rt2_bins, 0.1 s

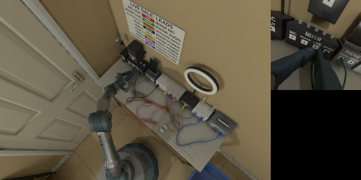R 737 261 904, 92 -25 -30, -22 -97 12, 7. Base. Camera 273 -177 2046, 27 28 -92, 45 -88 -14

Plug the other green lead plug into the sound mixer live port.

0 129 128 127 128 129 125 254 128 128 128
